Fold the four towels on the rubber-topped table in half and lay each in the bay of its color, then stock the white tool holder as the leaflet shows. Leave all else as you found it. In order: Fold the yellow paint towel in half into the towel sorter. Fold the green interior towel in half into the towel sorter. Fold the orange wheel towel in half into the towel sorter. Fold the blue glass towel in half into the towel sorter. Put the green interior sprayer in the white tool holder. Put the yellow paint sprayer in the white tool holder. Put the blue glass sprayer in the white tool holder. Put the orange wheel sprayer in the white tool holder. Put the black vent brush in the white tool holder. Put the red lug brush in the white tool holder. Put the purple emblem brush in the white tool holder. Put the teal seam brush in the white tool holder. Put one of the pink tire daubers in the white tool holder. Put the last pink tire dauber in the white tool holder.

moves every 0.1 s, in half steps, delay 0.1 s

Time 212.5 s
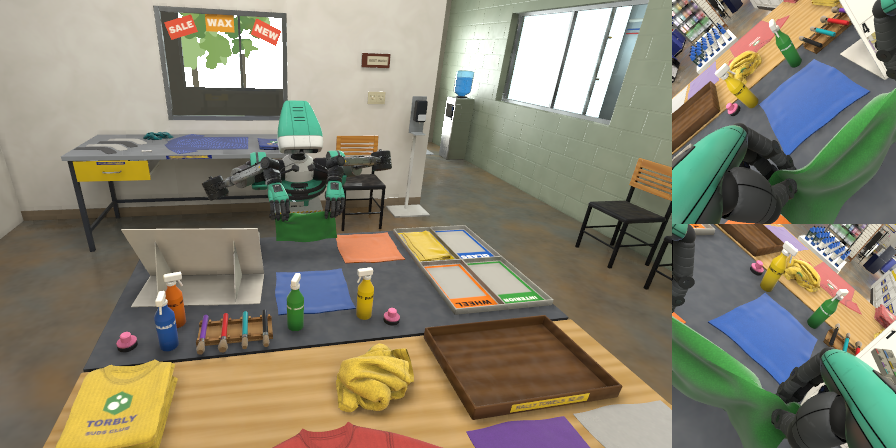C524 R454657616508600501535498407002t515543623i521558626m505561626r487552622l472554609e371647669 L498655625493600497495502600000t519452621i525440626m504444624r488447622l472446609e561621711

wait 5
B499503499
B498508497
B498514496
B497518495
B496522493
B495527491
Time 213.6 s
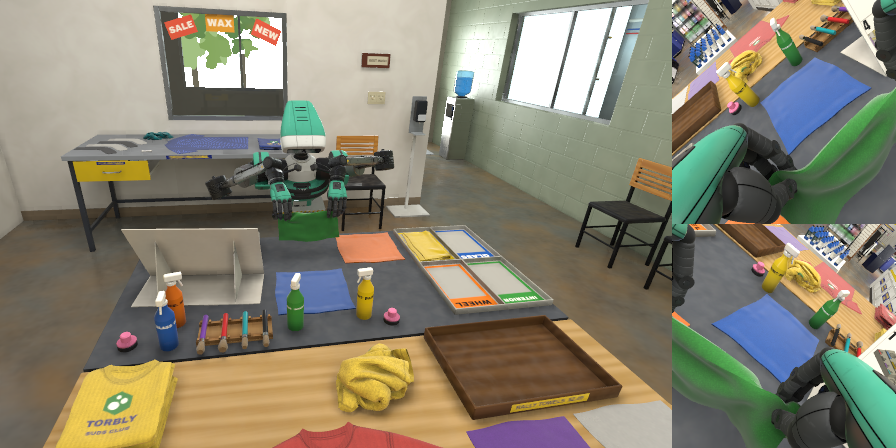C524 R457657618508600501534498406002t515543623i521558626m505561626r487552622l472554609e375647672 L502655626493600497496502600000t519452621i525440626m504444624r488447622l472446609e565621712

B494531490
B493535489
B492540488
B492544487
B491547486
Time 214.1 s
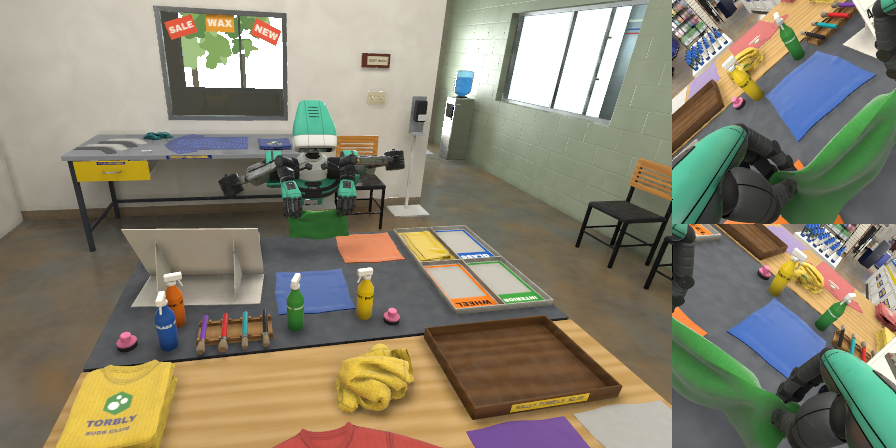C524 R467657625508600500531498405002t515543622i521558626m505561626r487552622l472554609e388647682 L512655632493600498500502600000t519452621i525440626m504444624r488447622l472446609e579621715

B491550484
B490553483
B490556483
B490558482
B489560482
